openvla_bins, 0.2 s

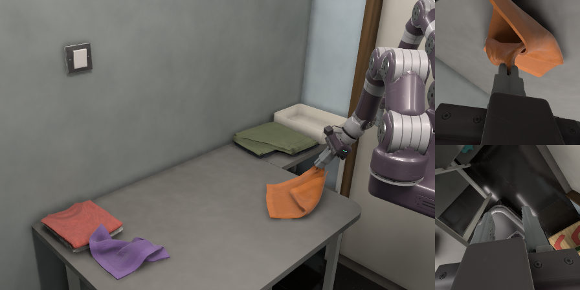R 662 -90 1830, -8 87 48, 97 -5 25, 42. L 361 66 1613, -55 70 46, 13 61 -78, 4. Base. Camera 1667, 2 -90 -43

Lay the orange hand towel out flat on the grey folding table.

128 128 128 128 128 128 114 130 119 112 135 134 116 0 128 128 128
